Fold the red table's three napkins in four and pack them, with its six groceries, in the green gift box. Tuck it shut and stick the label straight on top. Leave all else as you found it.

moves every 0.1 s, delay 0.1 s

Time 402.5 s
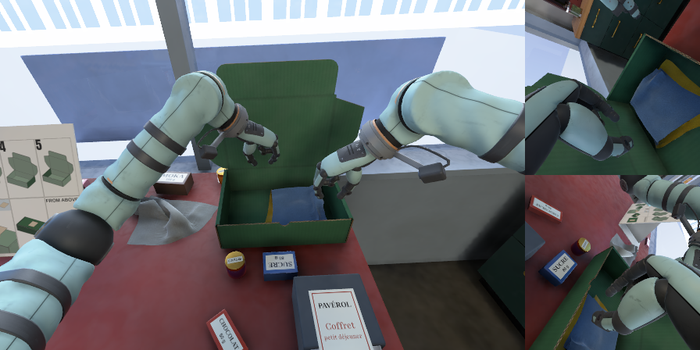C538 R529577330500599514400499506014t513521604i513558606m506537562e603545273 L497577359499595531401503489014t513479604i513442605m505463562e428571302 E508524

hold
hold
L500499500
L501499500
hold
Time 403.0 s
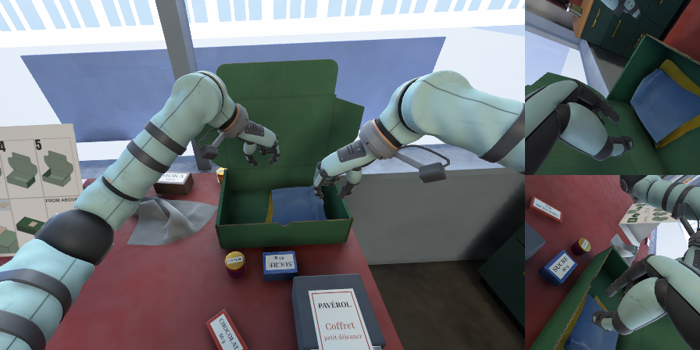C538 R529577330500599514400499506014t513521604i513558606m506537562e603545273 L497577359499595531401503489014t513479604i513442605m505463562e428571302 E508524

L500498499
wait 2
B500503501
B499513506
B497527512
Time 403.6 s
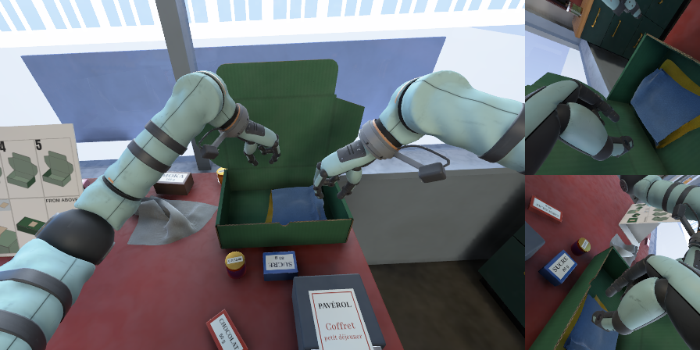C538 R529577330499599514400499506014t513521604i513558606m506537562e602545274 L497577359499595531401502489014t513479604i513442605m505463562e428571302 E508524

B495539517
B493549521
B492556524
B492560526
